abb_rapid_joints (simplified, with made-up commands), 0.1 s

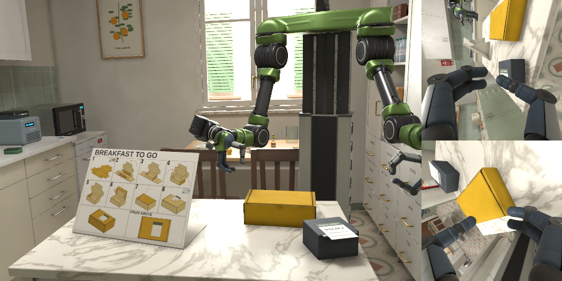R joints 21 13 98 77 -99 110, 564 -205 1030, 16 55 -82, -24 -78 -57, 48, tips 0 -33 129, 12 32 131, -12 32 130. L joints 28 34 70 33 -112 -98, 626 301 1061, 15 -94 -31, -5 30 -95, 13, tips 0 16 129, 12 -15 131, -12 -15 131. Torso joints 700. Base. Camera 1797 299 1381, -88 -44 -18, -44 90 -4
T_ROB_R: MoveAbsJ [20.6,13.4,97.6,77.1,-98.7,109.7], v10, fine, tool0;
T_ROB_R: g_MoveTo 48.2;
T_ROB_R: Set_thumb [0.0,-33.3,129.2];
T_ROB_R: Set_index [11.5,31.9,131.0];
T_ROB_R: Set_middle [-11.5,32.0,130.4];
T_ROB_L: MoveAbsJ [27.7,33.7,70.4,32.8,-111.9,-98.3], v10, fine, tool0;
T_ROB_L: g_MoveTo 13.3;
T_ROB_L: Set_thumb [0.0,15.6,129.4];
T_ROB_L: Set_index [11.5,-14.7,130.8];
T_ROB_L: Set_middle [-11.5,-15.0,130.9];
Set_torso [700.0];
Set_base [0.0,0.0,0.0];

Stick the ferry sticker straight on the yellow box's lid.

T_ROB_R: MoveAbsJ [20.5,13.6,97.4,77.0,-98.6,109.7], v100, fine, tool0;
T_ROB_R: g_MoveTo 48.3;
T_ROB_R: Set_thumb [0.0,-33.3,129.1];
T_ROB_R: Set_index [11.5,32.5,130.8];
T_ROB_R: Set_middle [-11.5,31.6,129.7];
T_ROB_L: MoveAbsJ [27.7,33.8,70.0,32.7,-111.8,-98.4], v150, fine, tool0;
T_ROB_L: g_MoveTo 13.4;
T_ROB_L: Set_thumb [0.0,15.1,128.8];
T_ROB_L: Set_index [11.5,-14.6,130.9];
T_ROB_L: Set_middle [-11.5,-15.5,130.6];
Set_base [4.1,54.3,-4.6];
